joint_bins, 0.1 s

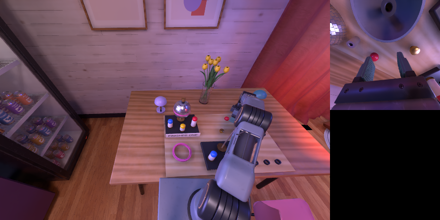R joints 31 65 53 0 63 -84, 580 -316 103, 0 0 -100, -80 60 0, 56. Torso joints 498. Base. Camera 15 168 776, 69 1 -73, 2 -100 0

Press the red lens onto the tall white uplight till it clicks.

128 126 131 128 127 128 153 128 143 128 128
